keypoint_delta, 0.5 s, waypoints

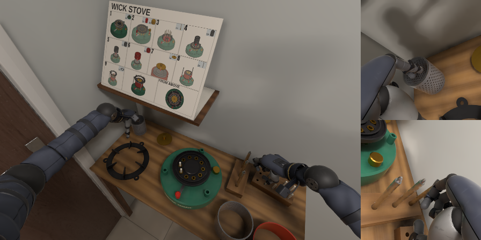R 309 625 311, -5 99 9, -41 -10 91, 8, tips 18 30 106, 18 64 108, 7 43 74, -10 41 66, -22 39 60. L -237 638 565, 0 100 0, -22 0 -98, 94, tips 15 8 124, 24 -102 126, 6 -102 126, -10 -40 66, -22 -39 60. Base. Camera 770, 0 72 69, 100 0 0

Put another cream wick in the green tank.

R559573511502500500505500502t500499500i500500500m500500500r500500500l500500500 L500500500501500504499500496t500500500i500500500m500499500r499500500l500500500 B500500500
